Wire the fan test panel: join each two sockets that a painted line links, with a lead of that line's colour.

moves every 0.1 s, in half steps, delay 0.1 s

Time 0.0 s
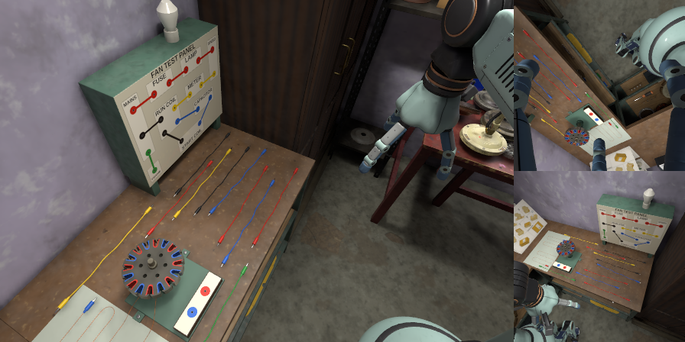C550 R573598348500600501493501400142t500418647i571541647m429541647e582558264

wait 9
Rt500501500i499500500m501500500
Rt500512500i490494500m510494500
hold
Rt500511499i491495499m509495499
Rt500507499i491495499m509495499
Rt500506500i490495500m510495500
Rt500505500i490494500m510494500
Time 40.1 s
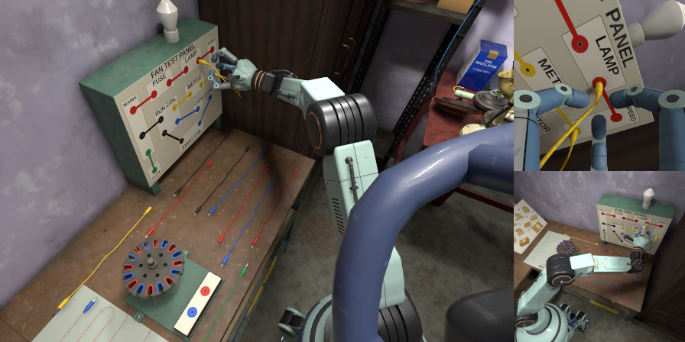C550 R471623461411500545536441572026t500479632i518510632m481510632e541589355

R466500518
R468500517
R476500514
R483500509
R490500504
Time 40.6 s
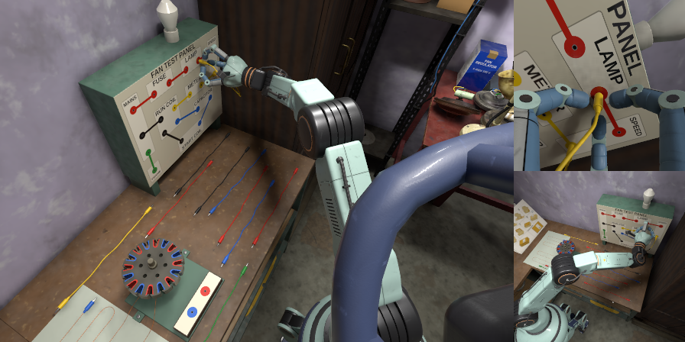C550 R463623465411500545536440572026t500479632i518510632m481510632e538594358

hold
hold
Rt500505500i496498500m504498500
hold
Rt500505500i496498500m504498500
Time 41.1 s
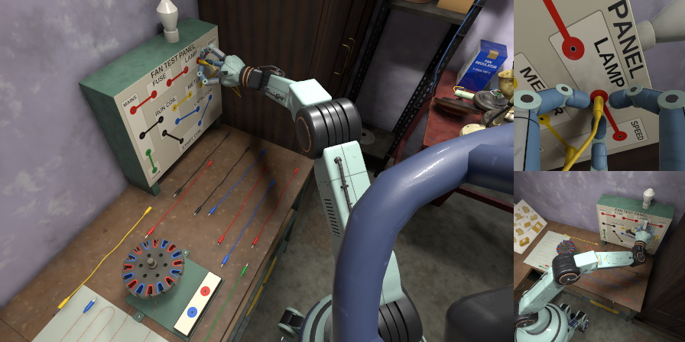C550 R462623465411500545536441572020t500482632i516509632m484509632e538594358

Rt500504500i496498500m504498500
Ri496498500m504498500
Rt500503500i496498500m504498500
Rt500504500i496497500m504498500
Rt500504500i496497500m504498500
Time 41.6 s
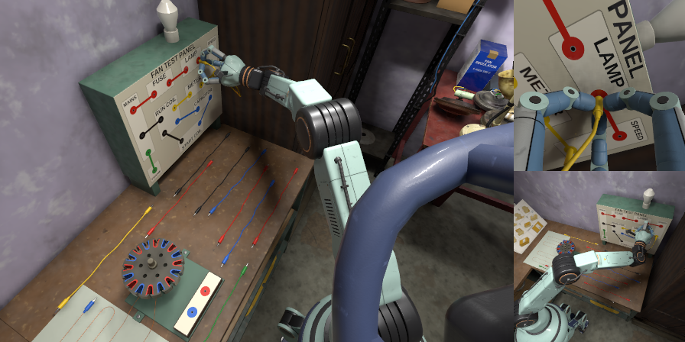C550 R463623465411500545536441572010t500487632i510506632m488506633e538594358

Rt500499500i496497500m500501500
Rt500503498i496498497m505497497
Rt500510492i487493488m514492488
Rt500515489i483491483m519489483
Rt500513490i484491485m517490484
Rt500512491m517490485
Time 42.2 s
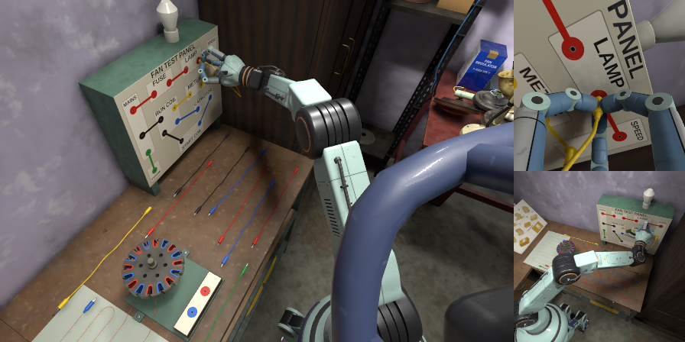C550 R462623465411500545536441572006t500489632i508505632m490506632e538594358

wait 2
R506500497m517489485
R512500496
R515500493t500514489i482490483m519488482
R519502491502500498500t500516488i480489480m521487479
R522514488507500493500i481489481m520487480
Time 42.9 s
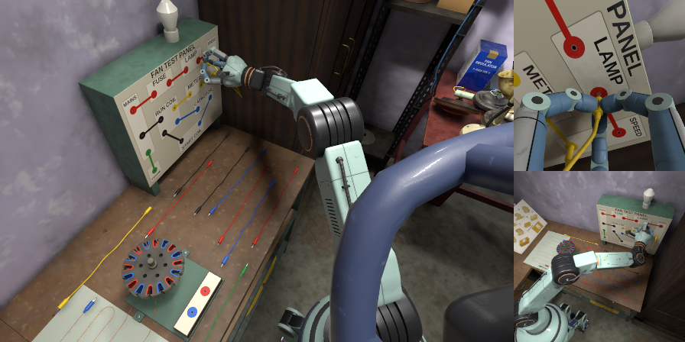C550 R465623464411500545536440571006t500489632i508505632m490506632e539592357

R524528486516502487500t500512491i484491486m517489485
R515540491533502480500
R506548497550500474500
R500550500558498470500t500513491i483490485m518488484
R500550500560498468500t500515489i481489482m520487481
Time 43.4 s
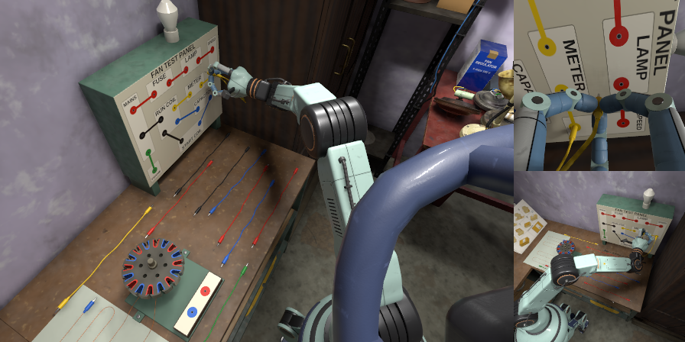C550 R469634462411501546522413545006t500489632i508505632m490506632e540593358

R500548500556498471500t500516487i479488479m522486478
R498544500549500476500t500517486i479487477m523486476
R492538503532500485500
R489528506517498491500m523486477
R491518506507498495500t500516488i480488480m521486479
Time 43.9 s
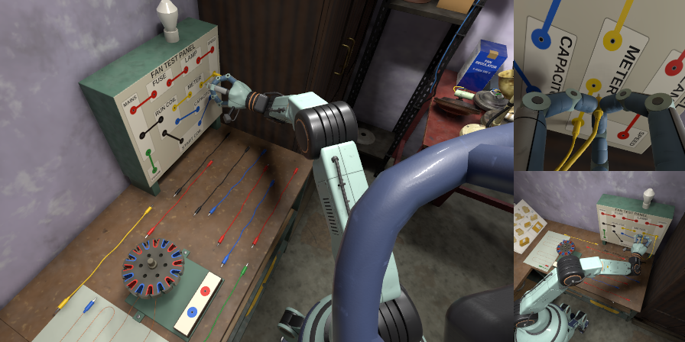C550 R467645463411501546504401510005t500489632i508505632m490506632e538600362

Rt500512491i484490485m517489484
Ri484491486m517489485
hold
hold
R496500501497502496500
R490500502497504492500
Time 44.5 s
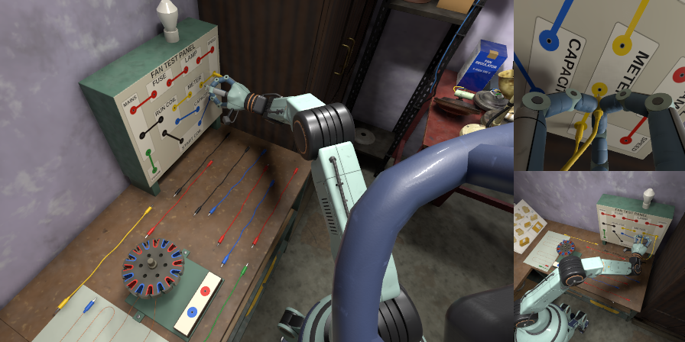C550 R466646463411502546502400510006t500489632i508505632m490506632e538600362

R487498504497504494500
R487498506
R489500506
R491500506
R493502505t500513490i483490484m518488483
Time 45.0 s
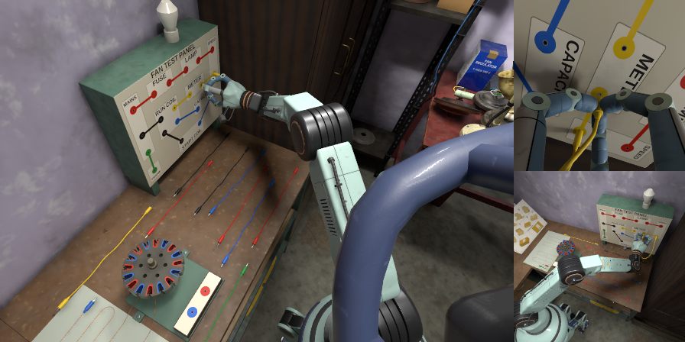C550 R464645464412505547500401511006t500489632i508505632m490506632e537600361

R494502503
Rt500515489i481489482m520487481
Rt500516488i479488479m522486478
Rt500517487i479487478m523485477
R493502505
R487502506
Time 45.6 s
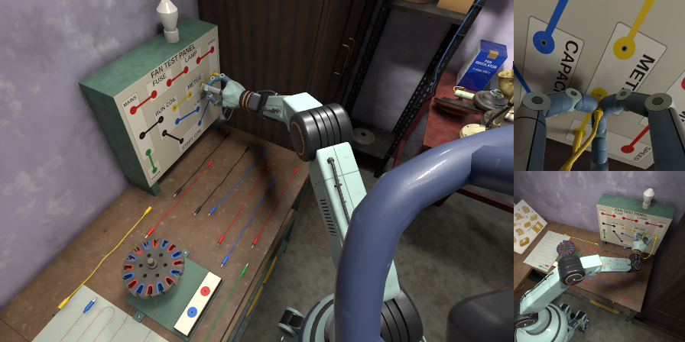C550 R463645465412505547500401511006t500489632i508505632m490506632e536600362

R483502509
R485502509
R481502509
R478502512
R478502512
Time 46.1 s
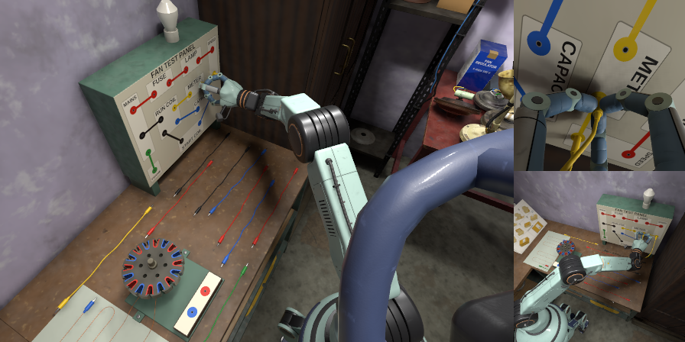C550 R461645466412505547500401511006t500489632i508505631m490505632e535602362

R478502512t500518486m524488477
R478502512
hold
hold
R491500506t500509494i487493490m513493490
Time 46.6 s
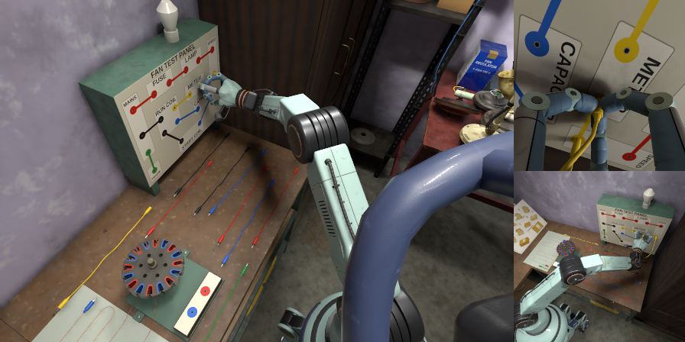C550 R460645466412505548500401511006t500488631i509504631m490505631e535603362

R500500500500500500500t500500501i499500500m501500500
R502500500t500498500i501501500m499501500
R500498500t500495500i504502500m497502500
Rm497501500
hold
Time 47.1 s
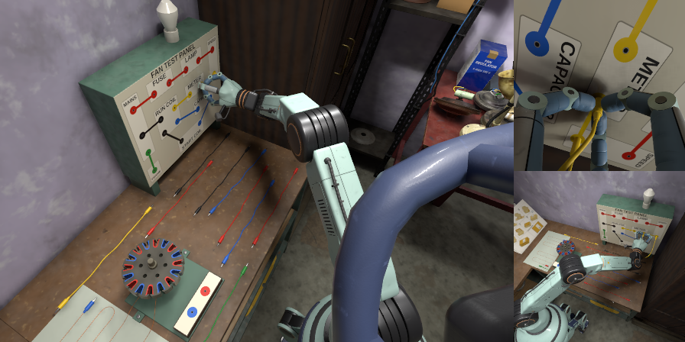C550 R461645466412505548500401511012t500484631i511506631m488507631e535602362

Ri503502500m498501500
R504500497t500496501i506504501m495503501
R520498485496502499500m495503501
R536492470491504497500t500496501m496503501
R547484454489506496500
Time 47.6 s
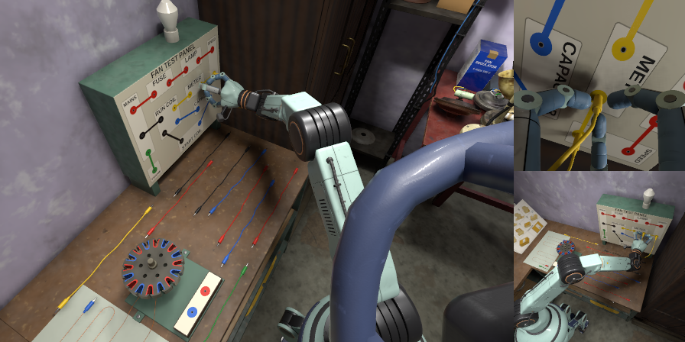C550 R465644463413507549500401514024t500480632i517510632m482510632e537597359

R553480443489508496500i501501500
R566482443491510493500
R574488445494514487500
R575492449505520471500
R571496452517524455500
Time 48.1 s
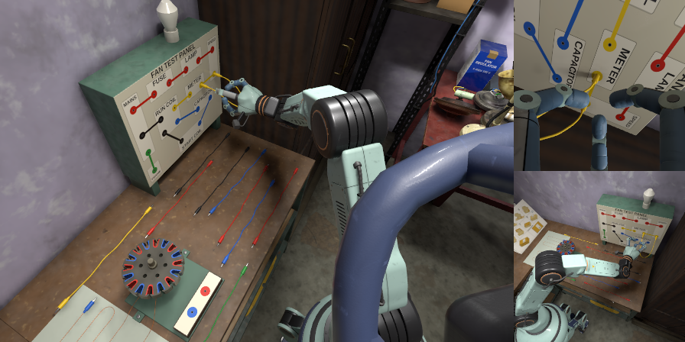C550 R483641448422519559490402518026t500479632i518511632m482510633e543578342

R561504452519522442500
R547512450518518436500
R513526455518508434500
R478536463516496435500
R458538477512488435500
